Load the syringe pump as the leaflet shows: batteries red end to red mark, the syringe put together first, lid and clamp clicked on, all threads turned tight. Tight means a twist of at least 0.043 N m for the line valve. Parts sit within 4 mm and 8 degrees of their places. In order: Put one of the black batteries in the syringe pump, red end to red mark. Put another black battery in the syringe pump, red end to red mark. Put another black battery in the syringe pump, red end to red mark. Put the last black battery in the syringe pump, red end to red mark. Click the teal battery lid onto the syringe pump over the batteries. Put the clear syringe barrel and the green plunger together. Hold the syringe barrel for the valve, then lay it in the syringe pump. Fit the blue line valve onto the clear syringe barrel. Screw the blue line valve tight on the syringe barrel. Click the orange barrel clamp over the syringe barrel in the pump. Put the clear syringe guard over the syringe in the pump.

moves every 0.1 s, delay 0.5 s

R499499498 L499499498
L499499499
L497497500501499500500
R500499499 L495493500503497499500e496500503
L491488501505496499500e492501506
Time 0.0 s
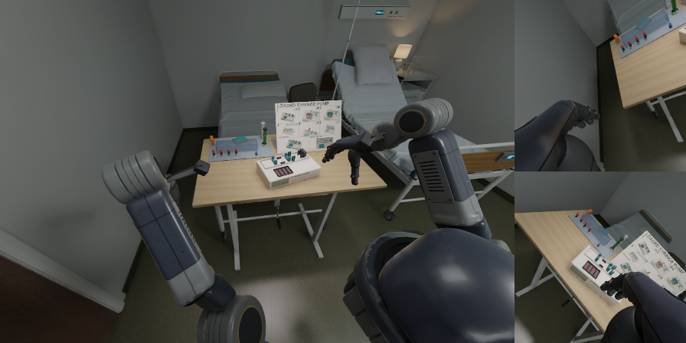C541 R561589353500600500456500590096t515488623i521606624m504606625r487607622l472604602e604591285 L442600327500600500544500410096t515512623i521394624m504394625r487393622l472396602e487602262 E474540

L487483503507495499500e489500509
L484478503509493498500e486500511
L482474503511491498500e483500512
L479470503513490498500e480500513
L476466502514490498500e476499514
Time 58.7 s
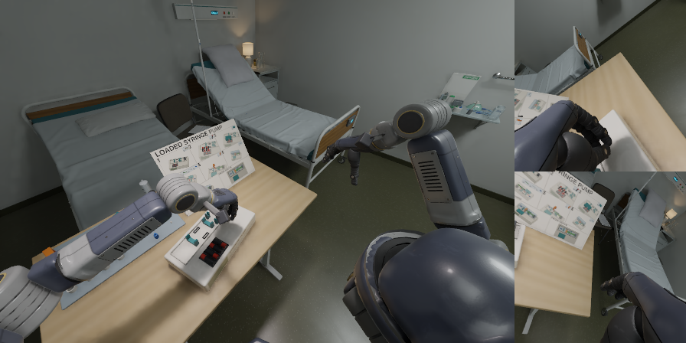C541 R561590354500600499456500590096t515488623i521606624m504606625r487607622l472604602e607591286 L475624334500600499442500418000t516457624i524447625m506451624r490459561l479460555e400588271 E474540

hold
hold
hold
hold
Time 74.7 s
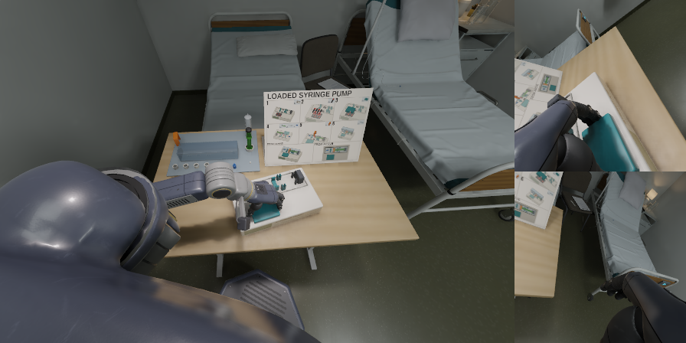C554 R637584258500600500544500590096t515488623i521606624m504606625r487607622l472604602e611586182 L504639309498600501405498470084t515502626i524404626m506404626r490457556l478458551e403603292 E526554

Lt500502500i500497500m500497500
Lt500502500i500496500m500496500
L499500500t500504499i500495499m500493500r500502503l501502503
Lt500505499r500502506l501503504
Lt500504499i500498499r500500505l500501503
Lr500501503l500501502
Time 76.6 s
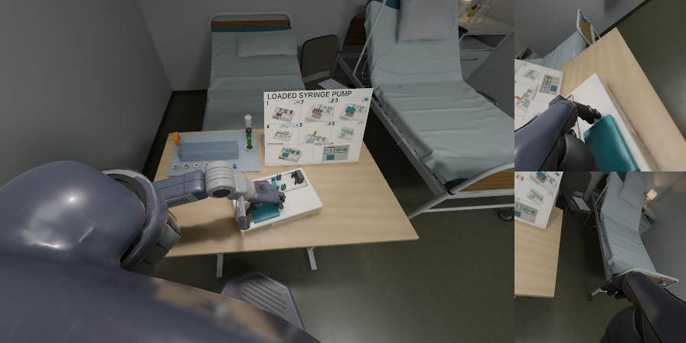C554 R637584258500600500544500590096t515488623i521606624m504606625r487607622l472604602e611586182 L504637310498600501405499470096t515512623i523395625m506394626r490460566l478460559e404602294 E526554

L499493499
hold
hold
hold
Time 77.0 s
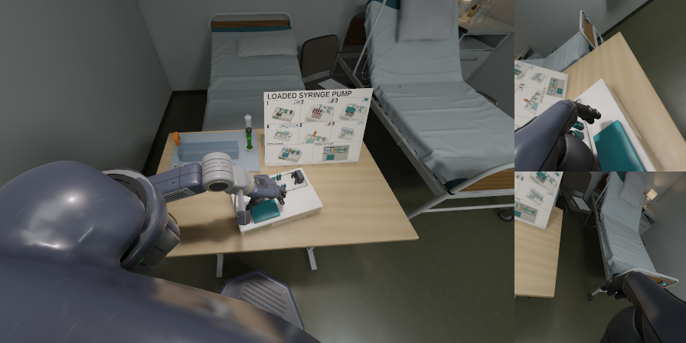C554 R637584258500600500544500590096t515488623i521606624m504606625r487607622l472604602e611586182 L504627309498600501405499469096t515512623i523395625m506394626r490460566l479461559e406601299 E526554

hold
L499500500
L499500501
hold
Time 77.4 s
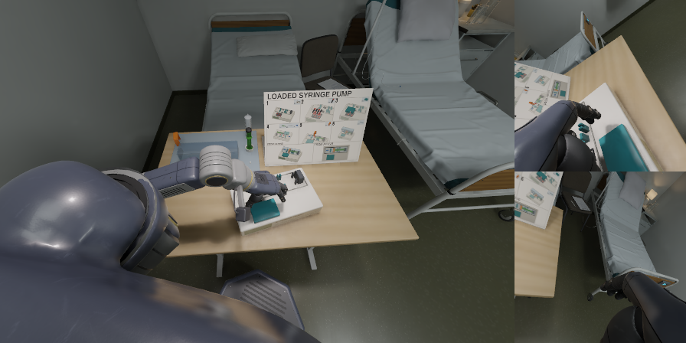C554 R637584258500600500544500590096t515488623i521606624m504606625r487607622l472604602e611586182 L504625309498600501405498469096t515512623i523395625m506394626r490460566l479461559e406600300 E526554

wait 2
L494495510500498500500t500492501i500510501m500508500
L489489523500495500500t500488501i500514501m500511500
L484484535500491499500t500487501i500512500m500511500
L480480544500489499500t500488500i501510500m500511500
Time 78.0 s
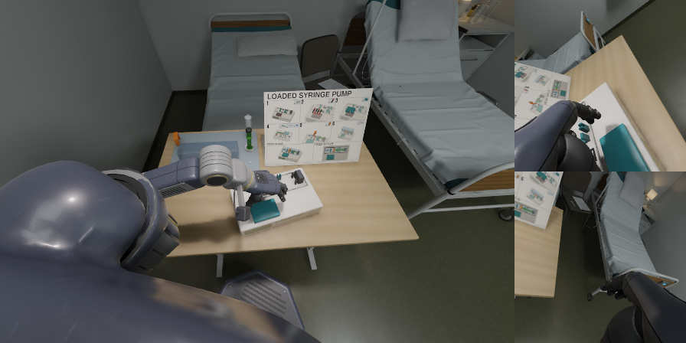C554 R637584258500600500544500590096t515488623i521606624m504606625r487607622l472604602e611586182 L504625310498600501405498469096t515512623i523395625m506394626r490460566l479461559e406600300 E526554

L478478549500489500500t500488500i501511500m500511500
L478478550500488500500t500490500i500504500m500511500
L478478550500488500500t500496500i500504500m500505500e495482510
L479478550501488500500t500497500i500503500m500505500e497481512
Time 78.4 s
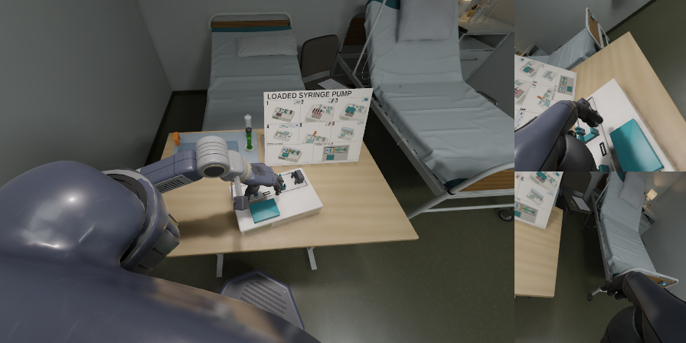C554 R637584258500600500544500590096t515488623i521606624m504606625r487607622l472604602e610586182 L500621319499600501408499462079t515500625i523409626m506405626r490460566l479461559e404598300 E526554

L481481552501488500500t500491499i500507499m500505498r500500499e501483514
L484486554500487499500t500499500i500502500m500502500r500500501e505485516
L489493556500487499500t500501500r500500501e510488519
L495501557501487500500e515491521
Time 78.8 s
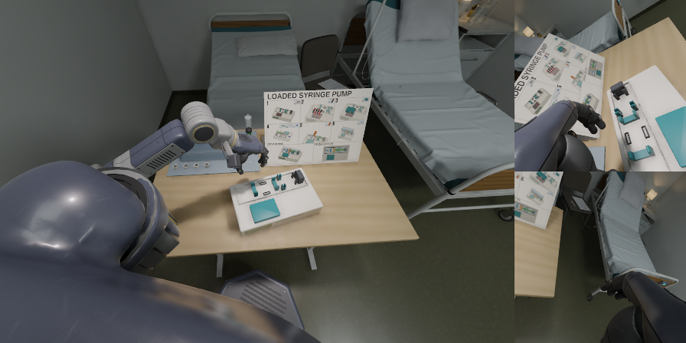C554 R637584258500600500544500590096t515488623i521606624m504606625r487607622l472604602e611586182 L491612341499600500416499446057t515488625i524417626m506417626r490460566l479461559e402591303 E526554

L500508557501487500500e519494522
L503512557501487500500e523495523
L503514557501487500500e525495523
L504514556501487500500e528494523
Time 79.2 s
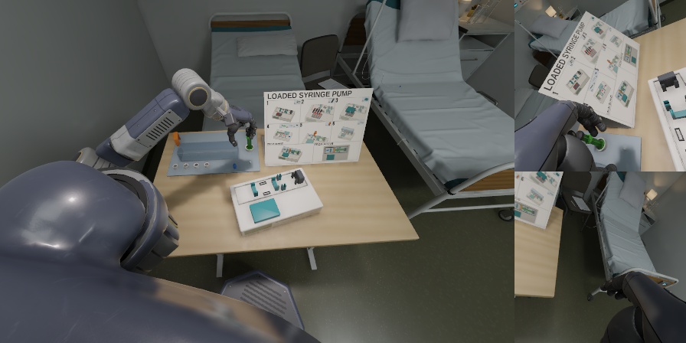C554 R637584258500600500544500590096t515488623i521606624m504606625r487607622l472604602e611586182 L484605368500600499429499429051t515486624i524420626m506420626r490460566l479461559e404584310 E526554

L504513554501488500500e530494522
L503512549501489500500e530493520
L502509536502491500500
L501505523502494500500
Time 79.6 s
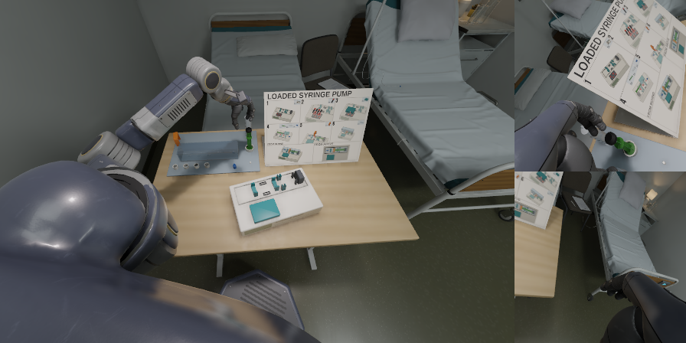C554 R637584258500600500544500590096t515488623i521606624m504606625r487607622l472604602e610586182 L485610390500600499442499418052t515486624i524420626m506420626r490460566l479461559e413581320 E526554

L500503510
L500501502
hold
hold
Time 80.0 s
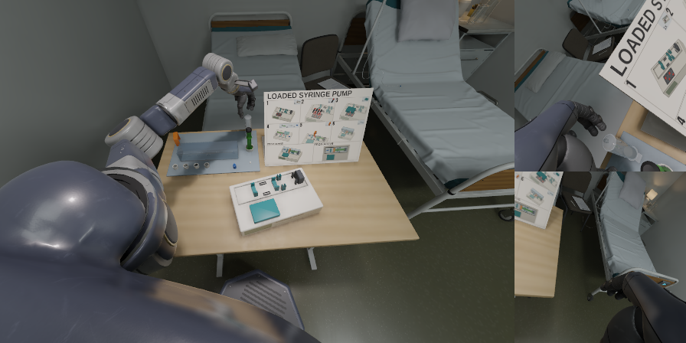C555 R637584258500600500544500590096t515488623i521606624m504606625r487607622l472604602e610586181 L486615411500600499456499410052t515486624i524420626m506420626r490460566l479461559e425578328 E526554

hold
hold
hold
hold
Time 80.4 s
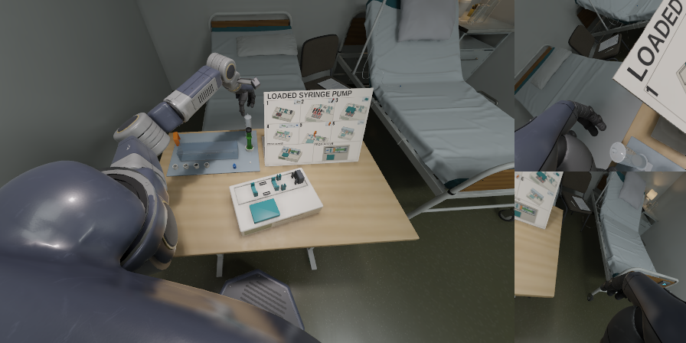C554 R637584258500600500544500590096t515488623i521606624m504606625r487607622l472604602e610586182 L486616414500600500458500409052t515486624i524420626m506420626r490460566l479461559e427578329 E526554

L499499498
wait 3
L500509499t500495500i500505500m500506500
L501518499500501500500
L501522499t500495500i500506500m500506500
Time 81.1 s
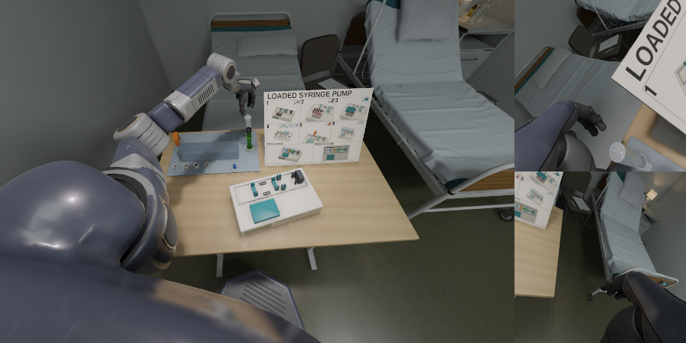C554 R637584258500600500544500590096t515488623i521606624m504606625r487607622l472604602e610586182 L486616413500600500458500409052t515486624i524420626m506420626r490460566l479461559e427578329 E526554

L501521499500501500500t500496500i500506500m500506500
L500518499t500496500i500506500m500506500
L500513499t500496500i500506500m500506500
L500507499t500496500i500506500m501506500
Lt500496500i500506500m501506500
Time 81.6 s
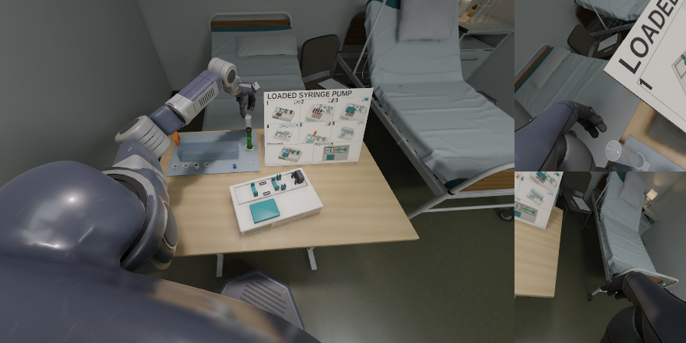C554 R637584258500600500544500590096t515488623i521606624m504606625r487607622l472604602e610586182 L487621413500600500457500410043t515483624i524425626m506425626r490460566l479461559e427581328 E526554

Lt500495500i500506500m500506500
Lt499500500m500501500
Lt501486497i499507498m499507497r500500498
Lt502473491i498512495m499512494r500500497l500499498
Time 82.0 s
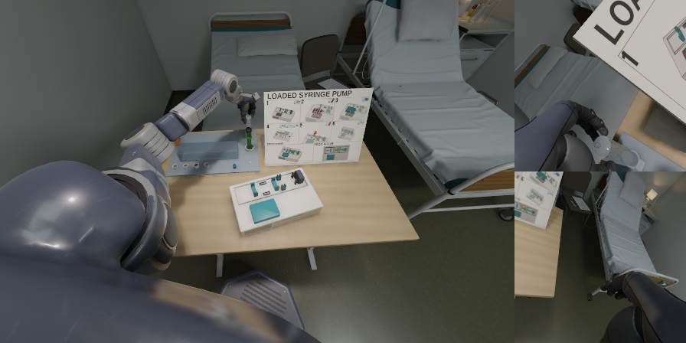C554 R637584258500600500544500590096t515488623i521606624m504606625r487607622l472604602e610586181 L487628413500600500457500410031t515478625i524432626m506432626r490460566l479461559e428584327 E526554

Lt504463485i497516493m499517491l501500497
Lt504465486i497517493r500500497l501499497
L499499499t504465486i497518493m500518492r500500497l501499497
L499498499r500500497
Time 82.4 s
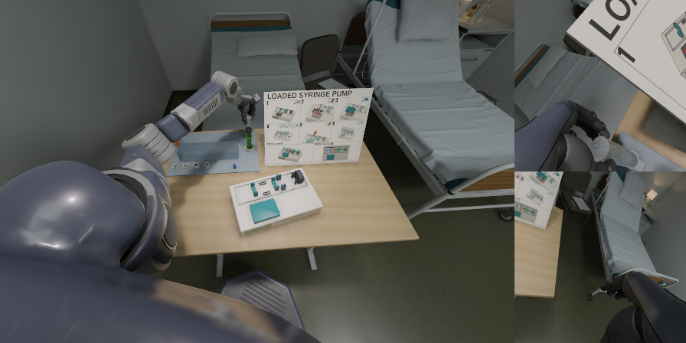C554 R637584258500600500544500590096t515488623i521606624m504606625r487607622l472604602e610586182 L487628413500600500457500410026t515477625i524437626m506436626r490460566l479461559e428584328 E526554

L499490499r500500497l500500498e499492503
L499480499
L499474499r499500497l500500498
L499473499
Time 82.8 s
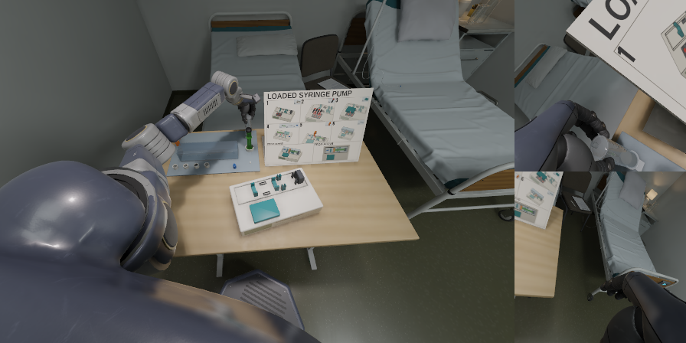C554 R637584258500600500544500590096t515488623i521606624m504606625r487607622l472604602e610586181 L487628413500600500457500410022t516474624i524437625m506437625r491460562l479460556e428584327 E526554

L500473499
L500472498r500499499l500499499
L500467496
L500461492500499500500e497479504
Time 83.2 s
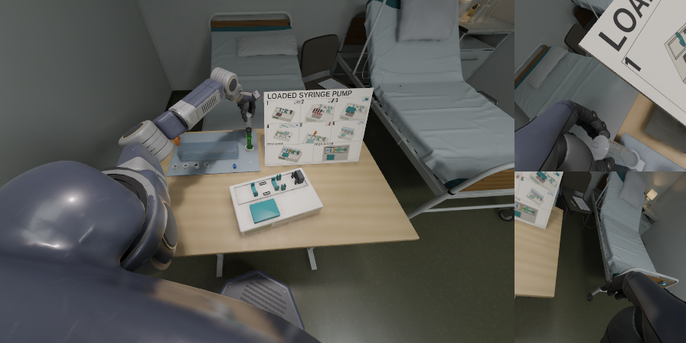C554 R637584258500600500544500590096t515488623i521606624m504606625r487607622l472604602e610586181 L487621413500600500457500410022t516474624i525437625m508437626r490460559l479460553e427580328 E526554

L500456485500498500500r500498499l500499499e493476502
L500455476500498500500
L501469466500497500500
L502487460499495500500
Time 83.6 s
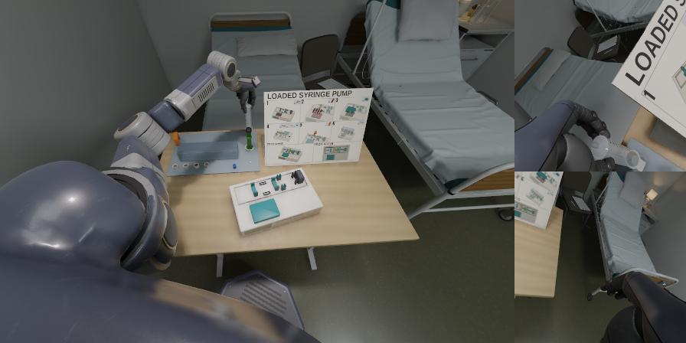C554 R637584258500600500544500590096t515488623i521606624m504606625r487607622l472604602e610586181 L487611413500600500457500410022t516474624i525437625m508437626r490460557l478459552e427575330 E526554

L501502467499496500500
L500510480
L500509491
hold
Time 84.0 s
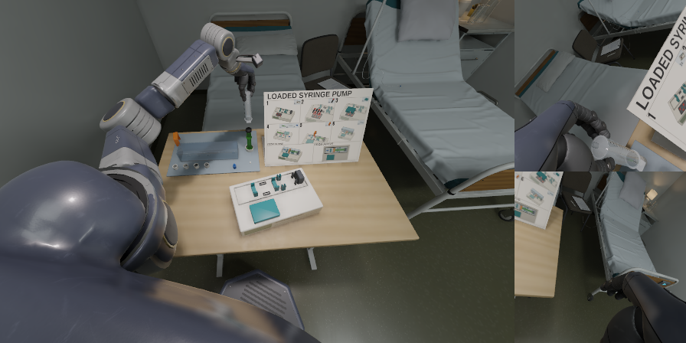C554 R637584258500600500544500590096t515488623i521606624m504606625r487607622l472604602e610586181 L488592403500600501460501408022t516474624i525437625m508437626r490458556l478458551e422568329 E526554

hold
hold
L499503499501498501500
L499507499502496502500e500500500
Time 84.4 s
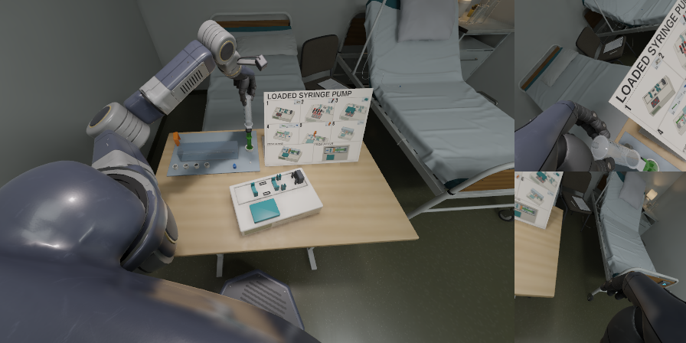C554 R637584258500600500544500590096t515488623i521606624m504606625r487607622l472604602e610586182 L488594394500600500463500407022t516474624i525437625m508437626r490458556l478458551e418571327 E526554

L500509499t505465486r499499499
L499508500
L499510499
L499511499
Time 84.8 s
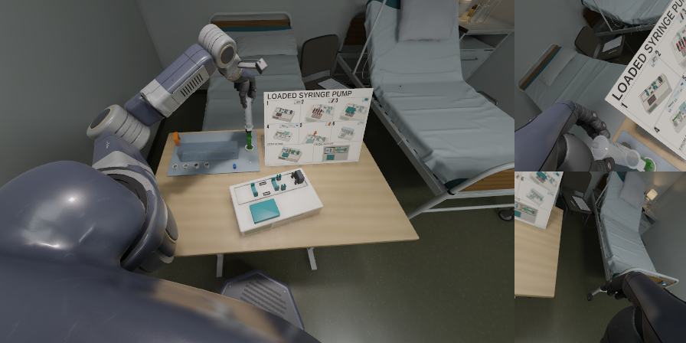C554 R637584258500600500544500590096t515488623i521606624m504606625r487607622l472604602e610586182 L488595394499600500464500407022t516474624i525437625m508437626r490458556l478458551e418571327 E526554

L499512499
L499517499
L498523500
L498524501e499509497
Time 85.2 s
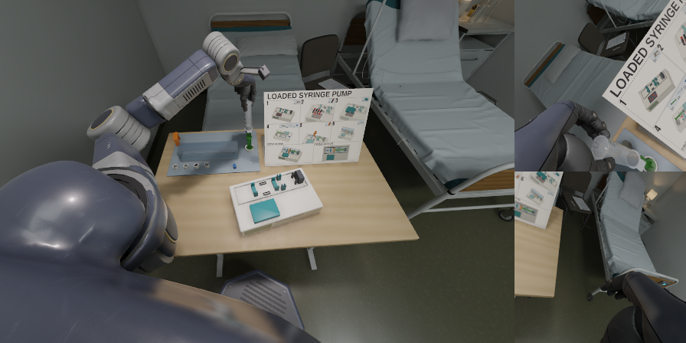C554 R637584258500600500544500590096t515488623i521606624m504606625r487607622l472604602e610586182 L488598394498600501467501406022t517474624i525437625m508437625r489457556l478458551e418572326 E526554

L498525500e499508497
L498524499
L497523498
L498521499
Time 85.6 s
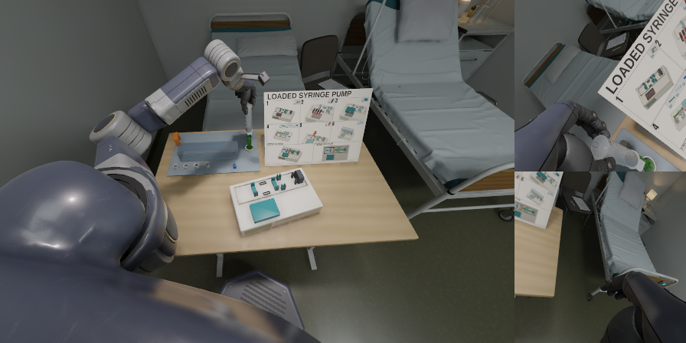C554 R637584258500600500544500590096t515488623i521606624m504606625r487607622l472604602e610586183 L489602394499600502466502406022t517474624i525437625m508437625r489457556l478458551e418576326 E526554

L498516499
hold
hold
hold
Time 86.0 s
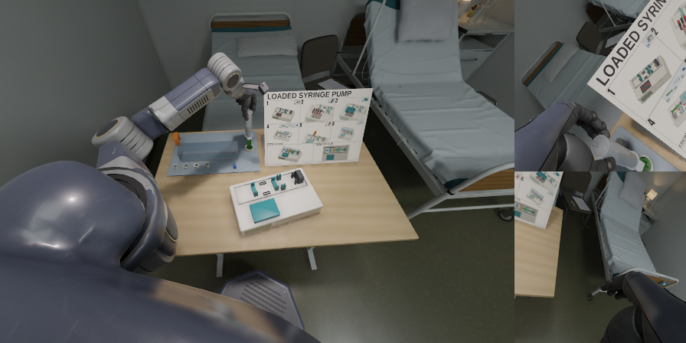C554 R637584258500600500544500590096t515488623i521606624m504606625r487607622l472604602e610586182 L489609394499600502466501406022t517474624i525437625m508437625r489457556l478458551e417578325 E526554

Rt500504501i500496501m500496500r500496500l500497502 L499509499
Rt500512501i500488501m500488500r500488500l500491505 L499511499
Ri500487501m500488500r500488500 L498513499
Rt500512500i500489500m500488500r500489500l501491504 L498513499
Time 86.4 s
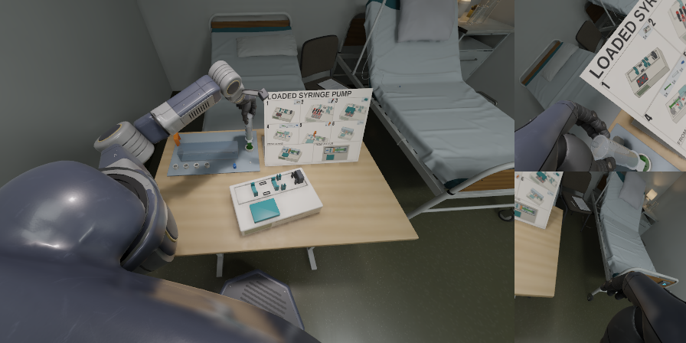C554 R637584258500600500544500590096t515488623i521606624m504606625r487607622l472604602e610586182 L489612394499600502466502406022t517474624i525437625m508437625r489457556l478458551e417580324 E526554

Rt500505500i500499500m500498500l501494502
Rt500517500i500492500m500495500r500493500l500494502 L498507499
Rt500504500i500497500r500497500l500499500 L498497499
Rt500502500i500497500m500495500r500496500l500497501 L499487499
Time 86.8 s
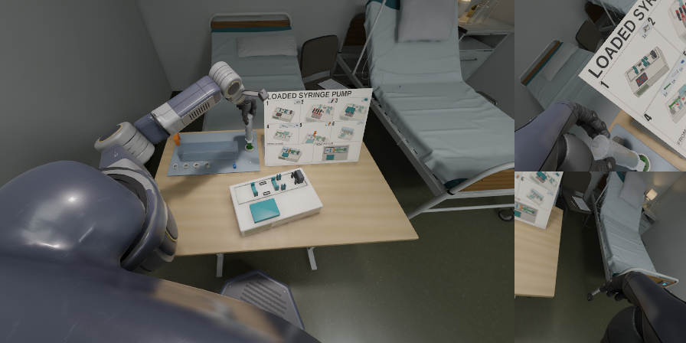C554 R637584258500600500544500590086t515496624i521596626m504598625r488598622l472598605e610586182 L489613394499600502466502406022t517474624i525437625m508437625r489457556l478458551e418581324 E526554

Rt500506500i500497500r500498500 L500476499e500485505
R497499500t502526496i500487499m500494499 L500469495500500499500e499483505
R490499506501499501500t500506500i500497500m500497500 L501462484500502496500e492487499
R481498516502497503500t500489500i500504500m500499500 L503458472501503492500e489491495
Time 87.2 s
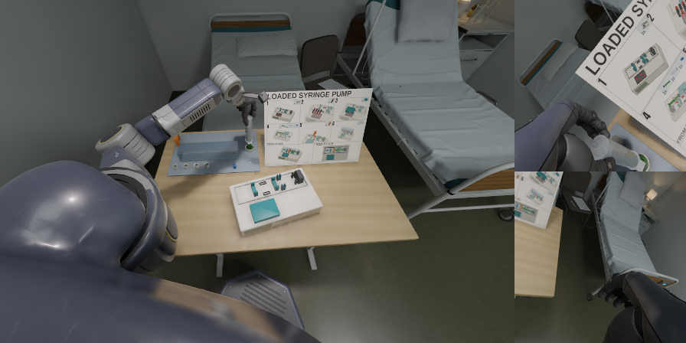C554 R637584258500600500544500590061t515511625i521586626m504589625r488588622l472590609e610586182 L488614394498600501467501406022t517474624i525437625m508437625r489457556l478458551e418581324 E526554

R470497527504496505500i500507500 L503455465501504490500e486494492
R461497536505495506500m500501500 L506455461500505488500e486497491
R458497540505495507500 L513460458501506485500e489503491
R457496540505495507500 L520467455501507482500
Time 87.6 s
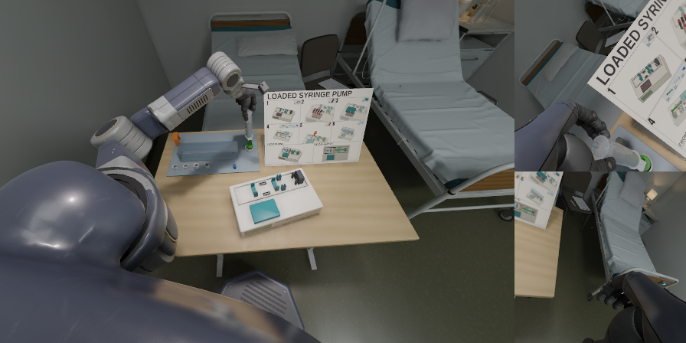C554 R637584259499600500544500590042t516525623i521579625m504584625r488586622l473588610e611586182 L489604392500600501466501406022t517474624i525437625m508437625r489457556l478458551e416575324 E526554

R457496540505495507500 L529478454501508480500
R458496540505494507500e510498532 L535486455501509478500
R458497540505494507500e508498533 L539492455501509478500
R458497539505495507500e506499536 L540495456501509478500
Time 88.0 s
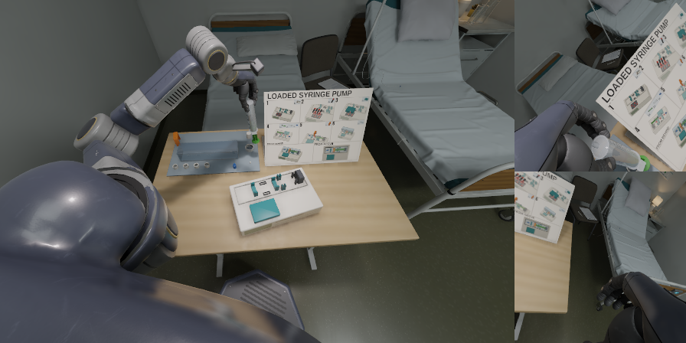C554 R623583272492600505538498592061t515509624i521585625m504585625r488586622l473587610e615587191 L492584377516599503461509408022t517474624i525437625m508437625r489457556l478458551e410574320 E526554

R457497539506495507500e503501537 L541498457502509477500
R458496540506495506500e501500539 L542500459502509477500
R458497540505495507500e499500540 L546506464501508478500
R458497539505495507500e497500539 L548514471501508479500
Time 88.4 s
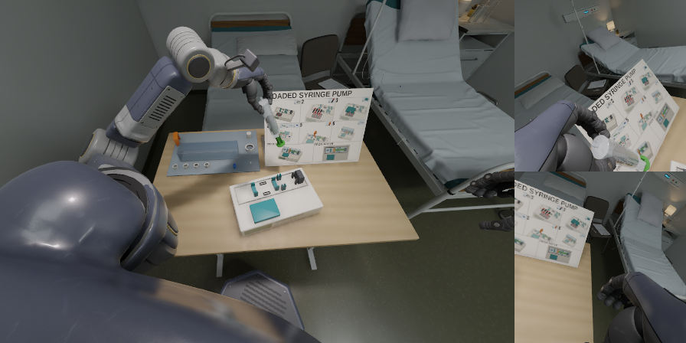C554 R604581290480597511531496595062t515508624i521585625m504585625r488586622l473587610e620585206 L507575358545589501455524414022t517474624i525437625m508437625r489457556l478458551e412586317 E526554

R460497537506495506500e494501538 L548522479502507481500
R463497534505495506500e492502534 L545526486502506484500
R472497525504496505500e492502526 L534523491501504489500
R482498516503498503500e495501516 L521516496501503493500
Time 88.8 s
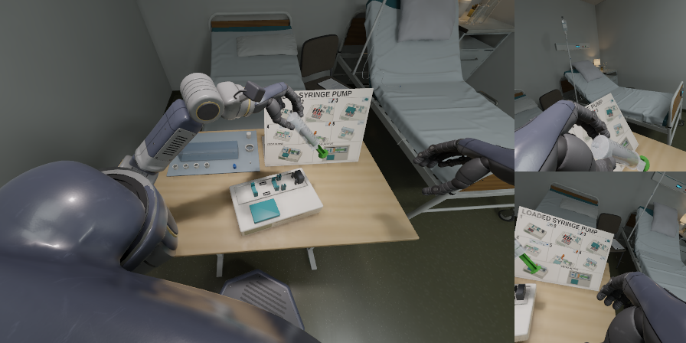C554 R585580308470594516524491597062t515508624i521585625m504585625r488586622l473587610e620585223 L527574340572569496455542421022t517474624i525437625m508437625r489457556l478458551e422606309 E526554

R491499507 L509508498
L502502499500500499500
hold
hold
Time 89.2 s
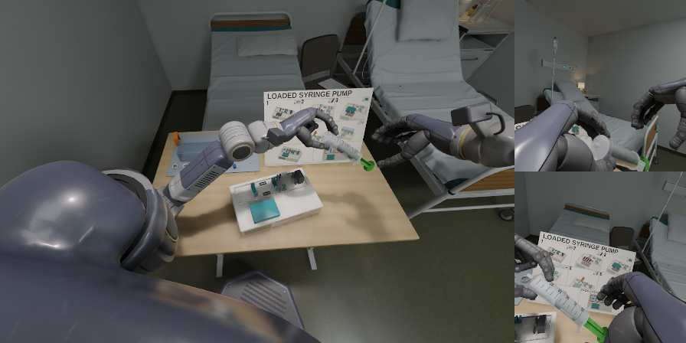C555 R568579324459589519517487598062t515508624i521585625m504585625r488586622l473587610e617585237 L548583331587549489460554426022t517474624i525437625m508437625r489457556l478458551e433621297 E526554

hold
hold
L499499500
R499499498 L499499500
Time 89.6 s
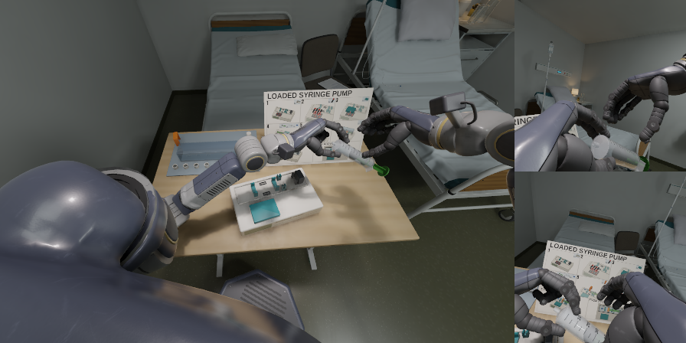C555 R564578327458588520516485598062t515508624i521585625m504585625r488586622l473587610e617585239 L552586330588545488461556427022t517474624i525437625m508437625r489457556l478458551e434621296 E526554

hold
hold
hold
R497508501500499500500t500506500i500495500m500495500r500495500l500496500
R494516503500499501500
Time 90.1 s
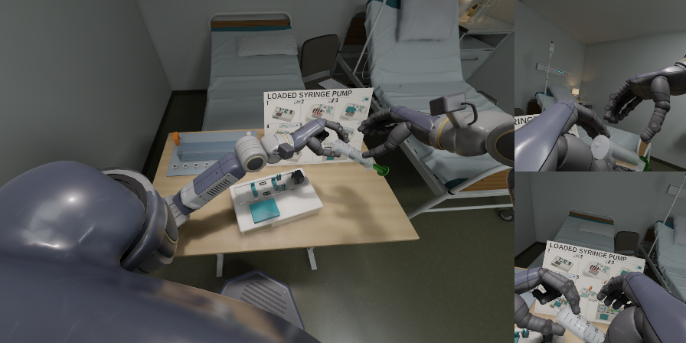C554 R565578327458588521516485598062t515508624i521585625m504585625r488586622l473587610e617585239 L552586331588545488461556427022t517474624i525437625m508437625r489457556l478458551e434621296 E526554

R492519503500499501500t500506500i500495500m500495500r500495500 Lt503464485i496517494m497517492
R491518503499499501500t500504500i500495500m500495500r500495500l500497499
R492515503t500504500i500495500m500495500r500495500l500497500
R493511502t500504500i500495500m500495500r500495500l500496500
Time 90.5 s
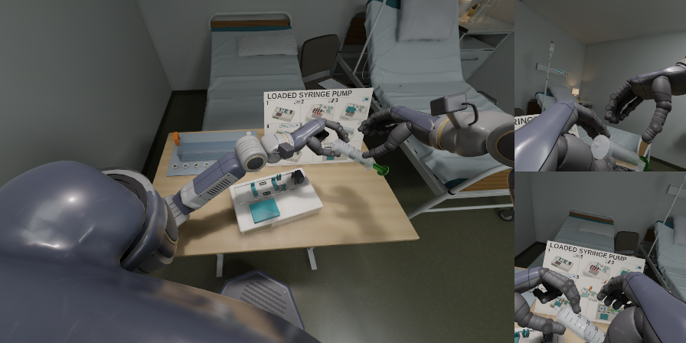C554 R564579327458588520516485598060t515509624i521584625m504584625r488585622l473586610e617586239 L552586331588545488461556427022t517474624i525437625m508437625r489457556l478458551e434621297 E526554

R496506500t499504500i500495500m500495500r500495500l500495500
Rt499503500i500495500m500495500r500495500
Rt500504500i500495500m500495500r500495500l500496500 Lt502466486i497519493
Rt500504500i500495500m500495500r500495500l500495500
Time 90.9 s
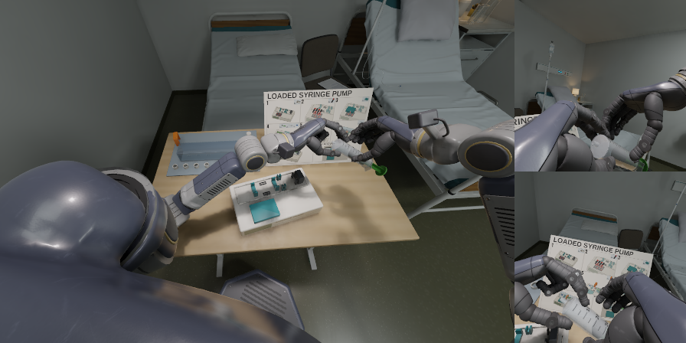C554 R561587329456588519515487598046t516516624i521577625m504577625r488578622l473581609e614591239 L552586331588545488461556427022t517473624i524436626m505437625r489457556l478458551e434621296 E526554

Rt500504500i500495500m500495500r500495500l500495500
Rt500504500i500495500m500495500r500495500l500495500
Rt500504500i500497500m500495500r500495500l500495500
Rt500505499i500497499m500499499r500495500l500493500
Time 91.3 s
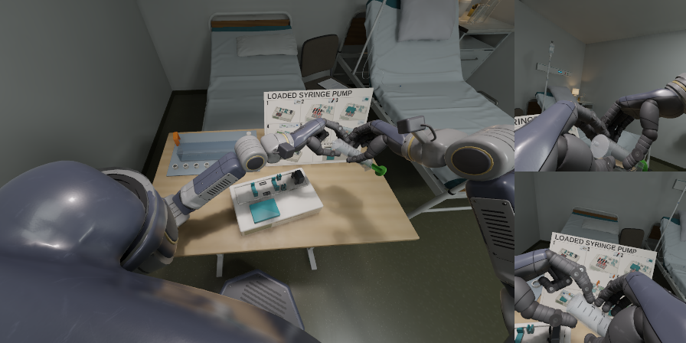C554 R560589329456588519515486598035t515520624i521571625m504571625r488572622l473576609e613592239 L552586331588545488461556427022t517473624i524436626m505437625r489457556l478458551e434621296 E526554

Rt501516496i500492497m500497498 Lt501466486m501516493
Rt502526492i500487496m500495497r500496499
Rt502528491i499486496m500493498r500495498
Rt502528491i499485496m500492498l500498500
